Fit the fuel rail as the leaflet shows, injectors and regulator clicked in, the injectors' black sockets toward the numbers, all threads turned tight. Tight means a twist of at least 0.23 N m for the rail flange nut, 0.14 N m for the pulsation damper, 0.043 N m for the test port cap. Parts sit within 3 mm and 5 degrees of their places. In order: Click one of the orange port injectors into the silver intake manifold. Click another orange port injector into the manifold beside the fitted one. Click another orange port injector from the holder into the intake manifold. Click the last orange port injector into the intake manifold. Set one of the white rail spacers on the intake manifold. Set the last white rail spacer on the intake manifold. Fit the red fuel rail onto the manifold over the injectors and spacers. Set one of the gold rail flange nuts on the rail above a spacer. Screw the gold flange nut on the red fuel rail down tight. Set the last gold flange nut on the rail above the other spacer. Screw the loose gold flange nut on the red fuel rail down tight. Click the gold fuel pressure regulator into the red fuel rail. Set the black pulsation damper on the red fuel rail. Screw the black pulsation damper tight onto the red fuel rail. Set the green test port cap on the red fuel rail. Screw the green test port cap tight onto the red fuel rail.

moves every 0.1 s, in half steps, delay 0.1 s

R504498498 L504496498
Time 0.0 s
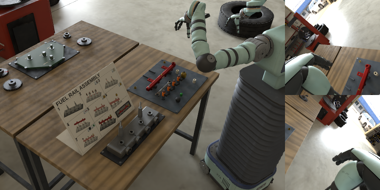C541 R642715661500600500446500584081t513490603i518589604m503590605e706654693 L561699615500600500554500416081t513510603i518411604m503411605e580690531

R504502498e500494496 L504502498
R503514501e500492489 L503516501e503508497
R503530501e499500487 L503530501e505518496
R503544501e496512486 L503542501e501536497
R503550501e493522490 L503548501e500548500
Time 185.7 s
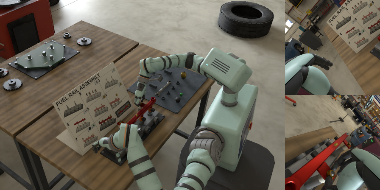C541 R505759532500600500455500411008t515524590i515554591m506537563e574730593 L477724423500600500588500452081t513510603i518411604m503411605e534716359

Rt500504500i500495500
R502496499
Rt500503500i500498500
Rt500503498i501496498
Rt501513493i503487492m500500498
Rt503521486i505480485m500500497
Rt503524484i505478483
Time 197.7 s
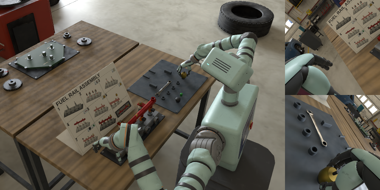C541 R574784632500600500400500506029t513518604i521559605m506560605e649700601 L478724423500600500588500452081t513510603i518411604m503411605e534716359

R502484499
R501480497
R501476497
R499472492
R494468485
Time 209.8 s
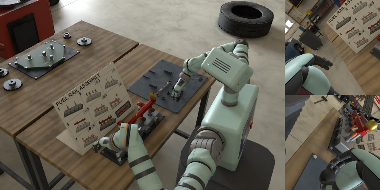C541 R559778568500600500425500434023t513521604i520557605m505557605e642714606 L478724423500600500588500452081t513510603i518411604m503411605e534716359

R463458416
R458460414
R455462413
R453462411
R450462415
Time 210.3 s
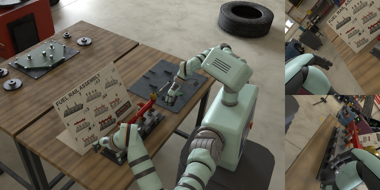C541 R547768545500600500425500434023t513521604i520557605m505557605e622724609 L477724423500600500588500452081t513510603i518411604m503411605e534716359

R449464418
R446466416
R443466420498500501500
R441466423e393498450
R439466424
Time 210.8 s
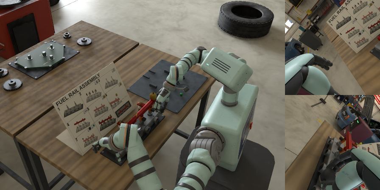C541 R531759522500600500425500434023t513521604i520557605m505557605e588726602 L477724423500600500588500452081t513510603i518411604m503411605e534716359

R435468426496500502500
R432470429
R430470430
R429470433
R428472435
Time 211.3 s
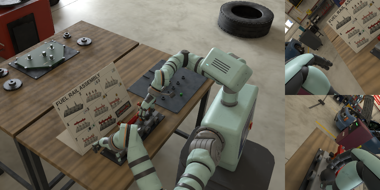C541 R512751501500600499425500433023t513521604i520557605m505557605e563721584 L477724423500600500588500452081t513510603i518411604m503411605e534716359

R425474437
R420476441
R422480447
R428484455496502502500
R439492465
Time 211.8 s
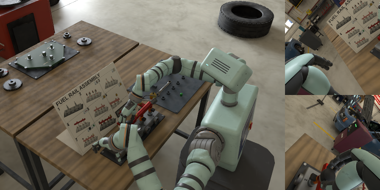C541 R491746484501600499425500433023t513521604i520557605m505557605e549716562 L477724423500600500588500452081t513510603i518411604m503411605e534716359

R452504475
R470510487
R488512498
R498510505
hold
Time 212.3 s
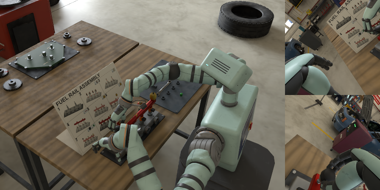C541 R481748478501600498425499434023t513521604i520557605m505557605e545717550 L477724423500600500588500452081t513510603i518411604m503411605e534716359

R503498501
hold
hold
R503500503500498500500
R504504505499498498500
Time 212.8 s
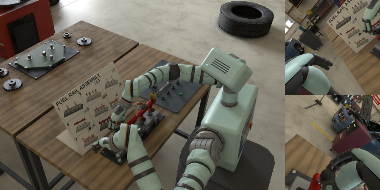C541 R481749478500600498425499434023t513521604i520557605m505557605e545718550 L477724423500600500588500452081t513510603i518411604m503411605e534716359

R503504503
R503504501
R503504501
R504504500
R504504500
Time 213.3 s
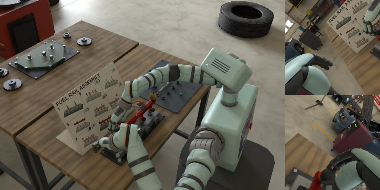C541 R481751479501600498426499433023t513521604i520557605m505557605e545719551 L477724423500600500588500452081t513510603i518411604m503411605e534716359

R503502501
hold
hold
hold
R503498501502530499500
R503498501502558499500e500478496
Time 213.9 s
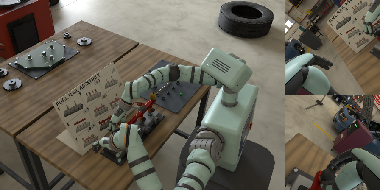C541 R481752479502600498423500436023t513521604i520557605m505557605e545720550 L477724423500600500588500452081t513510603i518411604m503411605e534716359

R504498500500568500500
R504498500500568500500
R503498501500568500500t503514496i499494498m499494498
R503498501501564502500
R503498501501540502500
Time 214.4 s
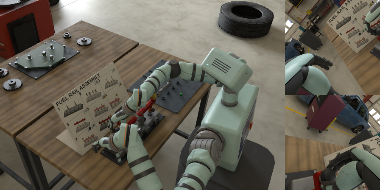C541 R481752479500600498400500494023t512521604i520557605m505557605e545712546 L477724423500600500588500452081t513510603i518411604m503411605e534716359

hold
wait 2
Rt502510498i499495499m500496499
Rt500503500i500498500m500499500
Rt500499500i500501500m500501500
Rt500499500i500501500m500501500
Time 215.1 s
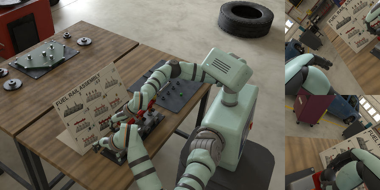C541 R481752479500600498400500505025t512519605i520557605m505557605e544709543 L477724423500600500588500452081t513510603i518411604m503411605e534716359

Rt500499500i500502500m500502500
Rt500498500i500503500m500503500
Rt500495500i500506500m500507500
Rt500494500i500506500
Rt500496500
hold
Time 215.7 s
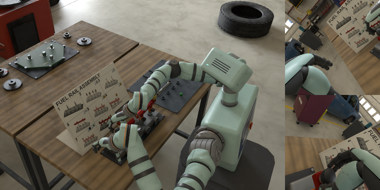C541 R481752479500600498400500505038t512514605i520564605m505564605e544709543 L477724423500600500588500452081t513510603i518411604m503411605e534716359

Rm501501500
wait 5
R504496500
hold
R505496502
hold
hold
R487498490500496500500
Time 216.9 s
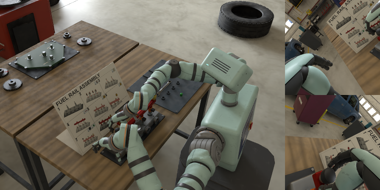C541 R482752479500600498400500505040t512513604i520565605m506565605e544709543 L477724423500600500588500452081t513510603i518411604m503411605e534716359

R471498482500492500500
R471498482498488501500
R476498489498488501500t501504500
R478500501500490500500t501508500
R479500511501488502500t499511500
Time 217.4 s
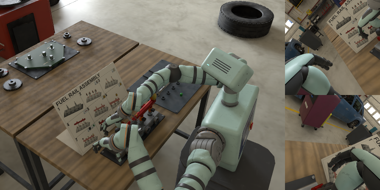C541 R475752475501600498400501496047t515505605i520565605m506565605e544711537 L478724423500600500588500452081t513510603i518411604m503411605e534716359

R483498521499488503500t496512499
R490498528501488502500t492512499
R500500530501488502500t490509499
R511500530500488500500t488501500
R523500523498486501500t486494501
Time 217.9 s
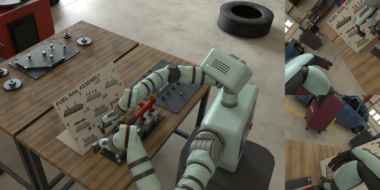C541 R472752478501600498401500486027t519526602i520565605m506565605e544713540 L477724423500600500588500452081t513510603i518411604m503411605e534715359

R531500511499486503500t489488501
R532500497501488502500t494485501
R527498486500488500500t498488501
R519498479500488500500t503494501
R511498476500488500500t506497501
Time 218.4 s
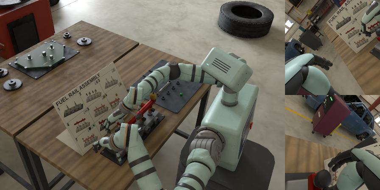C541 R478752479500600498403499475041t505512604i520565605m506565605e545715547 L478724423500600500588500452081t513510603i518411604m503411605e535716359

R503498477500488500500t507500501
R495498478500490500500t509503501
R487496480500490500500t508506500
R481496486500488500500t507510500
R478498499500488500500t503512500
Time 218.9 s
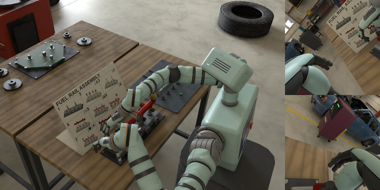C541 R477752473501600498407500464048t515504605i520565605m506565605e544715542 L478724423500600500588500452081t513510603i518411604m503411605e534716359

R478498510498490501500t499512499
R485498520498490501500t495511499
R490498528500488500500t493508499
R501498532501488502500t492502500
R513498529501488502500t489495501
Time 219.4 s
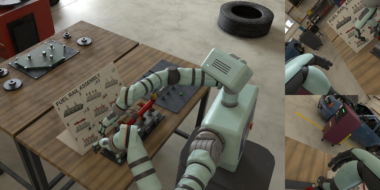C541 R472752475501600498411500455028t522525602i520565605m506565605e544717540 L477724422500600500588500452081t513510603i518411604m503411605e534715359

R523498523500488500500t487488502
R530500513498488501500t489482503
R533500501498488501500t494479503
R532498488500488500500t499482502
R522496480500488500500t503488501
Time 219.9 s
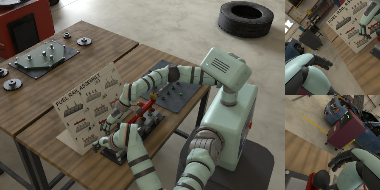C541 R478752478501600498416500445039t505513604i520565605m506565605e545719547 L477724424500600500588500452081t513510603i518411604m503411605e534716359

R511498476500488500500t505495500
R503498477500488500500t506504500
R495498478500488500500t505507500
R488496483500490500500t505511500
R483496490500490500500t502513500
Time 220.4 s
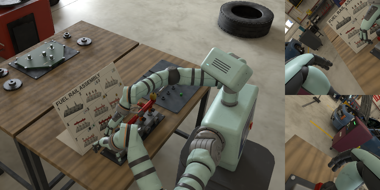C541 R479753472502600498423500436050t514503604i520565605m506565605e544720543 L478724423500600500588500452081t513510603i518411604m503411605e534716359

R478496499500488500500t499515499
R478498510501488502500t495514499
R483498521501488502500t492511499
R491498530498488501500t490504500
R503498532498488501500t489498500
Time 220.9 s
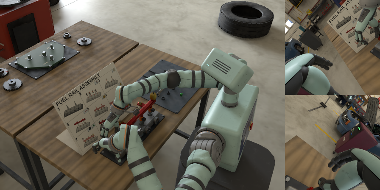C541 R474752472502600499430500428029t519524603i520565605m506565605e544720537 L477724422500600500588500452081t513510603i518411604m503411605e534716359

R513500529501488502500t490492501
R524500520501488502500t493486502
R531498511500488500500t498484502
R532496499500490500500t502485502
R526496491500490500500t505491501
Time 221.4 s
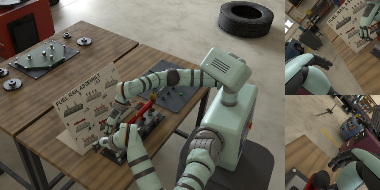C541 R478753477501600499439500421037t505515604i520565605m506565605e544722544 L477724423500600500588500452081t513510603i518411604m503411605e534716359

R521496482500488500500t507496501
R515496478500490500500t507500500
R509496485500494500500t506503500
Rt505507500
Rt503507500
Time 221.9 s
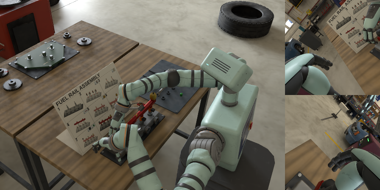C541 R481753473501600499445500416047t513506604i520565605m506565605e544723543 L477724423500600500588500452081t513510603i518411604m503411605e535716359

Rt501508500
R502498499t500508500
R499498492t499507500
R493496483500498500500t498507500
R485498485500496500500t497508500e495484467
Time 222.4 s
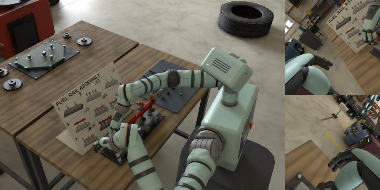C541 R481752472502600499446500416043t517510605i520565605m506565605e544723542 L478724423500600500588500452081t513510603i518411604m503411605e534716359

R478498490500496500500t495508499e496482467
R475498502t492507499e499486472
R478498514500498500500t490504499e500490480
R484500524500496500500t490499500e501490493
R493500529t491495500e500494504
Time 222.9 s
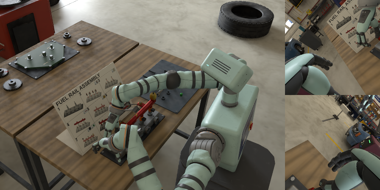C541 R476752470502600499448500415030t515523603i520565605m506565605e543719535 L477724423500600500588500452081t513510603i518411604m503411605e534716359

R505498531501496502500t493491501e502498521
R515498529t496487501e502500530
R522498521498496501500t500486502e502502530
R526498510t503489501
R528498499500498500500t505494501
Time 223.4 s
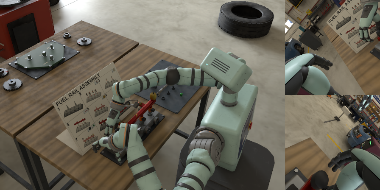C541 R477753476502600498451499413040t506513604i520565605m506565605e544718541 L477724423500600500588500452081t513510603i518411604m503411605e534716359

R526498491t506498500
R519498483500496500500t505501500
R511498480t505503500
R503496477500498500500t504505500
R494496476500498500500t503508500
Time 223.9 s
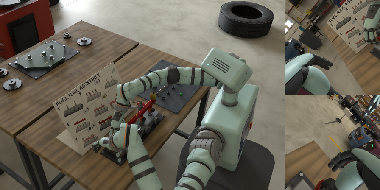C541 R482753473502600499453500412048t513505604i520565605m506565605e544719544 L477724423500600500588500452081t513510603i518411604m503411605e535716359

R486496482500496500500t500510500
R480498489t497512500e497488462
R478498499500498500500t494514500e497486468
R476496510500496500500t493516500e500490474
R478498518t488518499e500492485
